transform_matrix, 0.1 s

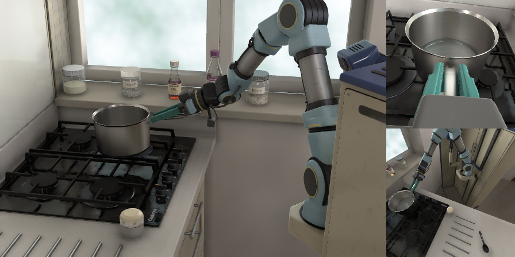R 287 -736 183, 63 -64 -43, -71 -70 1, 20. Camera 1113 656 854, -52 -75 -40, -82 57 0
matrix: 0.311 -0.709 0.632 0.287 -0.298 -0.705 -0.644 -0.736 0.902 0.012 -0.431 0.183; gripper: 0.020

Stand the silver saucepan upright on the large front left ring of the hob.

matrix: 0.293 -0.703 0.648 0.319 -0.280 -0.711 -0.645 -0.704 0.914 0.007 -0.406 0.184; gripper: 0.000
